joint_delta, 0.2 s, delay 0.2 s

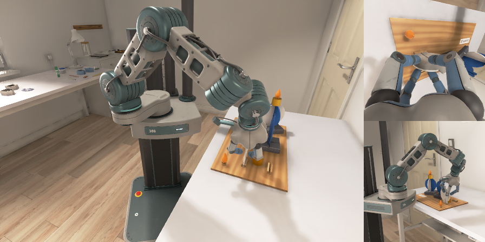R joints 36 -82 41 90 -45 46 -23, 339 310 109, -43 27 -86, -13 92 36, 32, tips 0 -26 157, 26 0 157, 0 26 157, -26 0 157. Torso joints 575. Base. Camera 846 27 503, -88 10 -47, 12 99 -1

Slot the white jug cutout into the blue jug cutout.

R500500500500500500500489t500506500i496500500m500495500r505500500 B500500500
